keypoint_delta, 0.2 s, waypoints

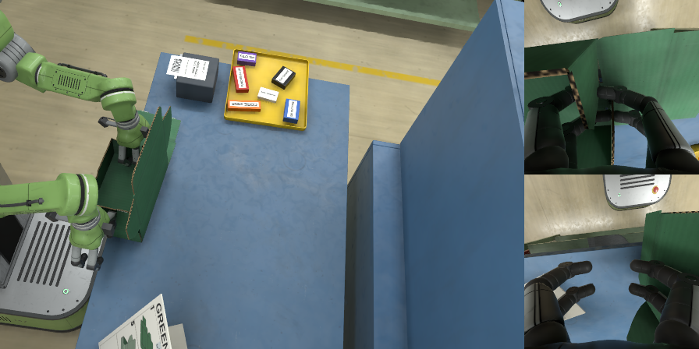R -227 1146 454, 3 100 -2, 19 1 98, 47, tips 18 -32 131, 18 32 131, -18 32 130, -18 -32 131. L -169 1234 768, 18 98 -4, 32 -1 95, 0, tips 19 -12 128, 18 -26 133, -18 -6 129, -18 9 128. Base. Camera 2064, 12 85 51, 99 -13 0

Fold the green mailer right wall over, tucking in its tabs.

R504497529505499496507498505t500500500i500500500m500500500r500500500 L497510500499500502499500502t500485484i500524492m500510495r500490495 B500500500
